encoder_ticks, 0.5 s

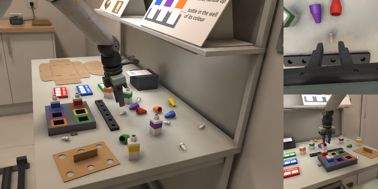R joints -5 30 14 105 -17 35 27, 569 140 61, 20 1 -98, 4 -100 0, 32. Torso joints 466. Base. Camera 292 -695 465, 37 84 -39, 92 -38 5
1991,2392,2206,3246,1853,2446,2361,32,466,0,0,2048

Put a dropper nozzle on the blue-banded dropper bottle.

1988,2401,2201,3246,1848,2434,2363,32,466,0,0,2048
